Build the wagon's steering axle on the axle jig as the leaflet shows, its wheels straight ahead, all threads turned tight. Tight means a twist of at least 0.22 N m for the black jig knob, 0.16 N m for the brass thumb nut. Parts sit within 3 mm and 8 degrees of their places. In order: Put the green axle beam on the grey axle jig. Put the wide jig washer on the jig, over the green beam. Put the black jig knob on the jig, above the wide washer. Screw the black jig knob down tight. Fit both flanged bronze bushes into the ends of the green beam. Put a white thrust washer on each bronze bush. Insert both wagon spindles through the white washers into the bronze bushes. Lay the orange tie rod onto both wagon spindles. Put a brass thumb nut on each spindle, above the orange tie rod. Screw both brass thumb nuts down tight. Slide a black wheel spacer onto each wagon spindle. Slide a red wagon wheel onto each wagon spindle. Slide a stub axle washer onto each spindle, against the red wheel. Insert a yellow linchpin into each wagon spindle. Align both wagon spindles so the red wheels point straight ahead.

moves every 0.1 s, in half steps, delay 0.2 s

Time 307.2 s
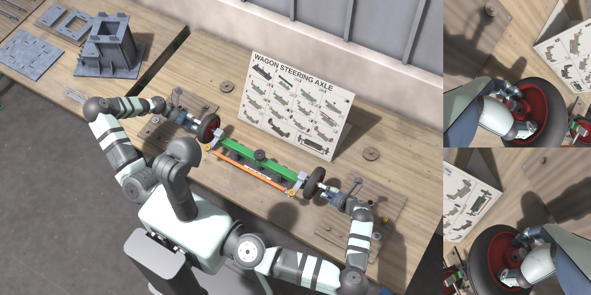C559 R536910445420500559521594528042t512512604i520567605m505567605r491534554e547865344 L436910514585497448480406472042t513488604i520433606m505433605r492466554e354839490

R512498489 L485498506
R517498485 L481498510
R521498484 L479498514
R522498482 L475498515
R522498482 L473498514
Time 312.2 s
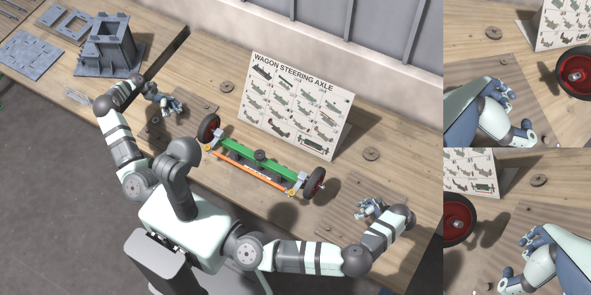C559 R565916422413550504533551580026t513512590i513566591m505537563r491534556e550855358 L403916532536548420438449441026t514487590i513434592m505463563r492466556e361844495

R514504483514472473500 L479502506529528496500
R511504483513472474500 L481502505529528496500
R511504483513472474500 L479504504529526496500
R512504482516472474500 L478504505529526496500
R512504482516472474500 L478502505529528496500
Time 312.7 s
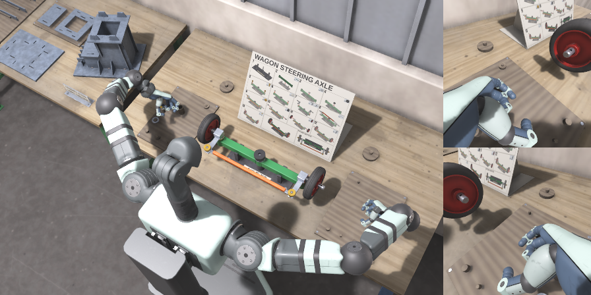C559 R570918418428569492521533592026t513512590i513566591m505537563r491534556e550852358 L397917534519568429422467447026t513487590i513434592m505463563r492466556e363843496

R512504482514474473500 L479502504529528496500
R512504482514474473500 L479504504529528496500
R512504482515472476500 L479504504529526496500
R512504482515472476500 L479504504529526496500
R512504482514472473500 L479504504529528496500
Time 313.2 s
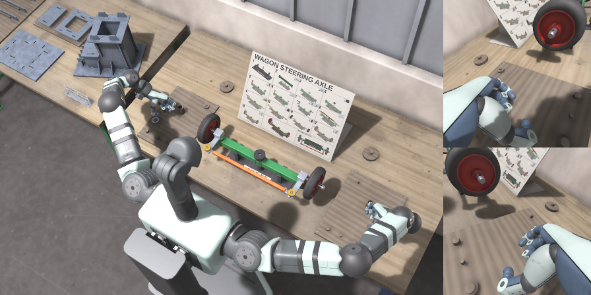C559 R574919413450585487503517599026t513512590i513566591m505537563r491534556e549850356 L392919537506585447410483461026t513487590i513434592m505463563r492466556e366841496

R511506480514472473500 L476504504529528496500
R511506480514472473500 L476504504529528496500
R511506480513474474500 L479504504529528496500
R511508480513474474500 L479508504529528496500
R511508480515472476500 L476508504529526496500
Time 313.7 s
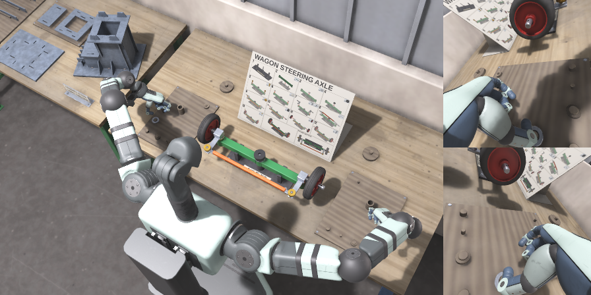C559 R579921409474596489480505598026t513512590i513566591m505537563r491534556e548849352 L386921539499596471402494481026t513487590i513434592m505463563r492466556e368839496

R510514482515474476500 L477514502528524494500
R510520482513476477500 L480518502525524495500
R506516487508484484500 L486516501517516498500
hold
hold
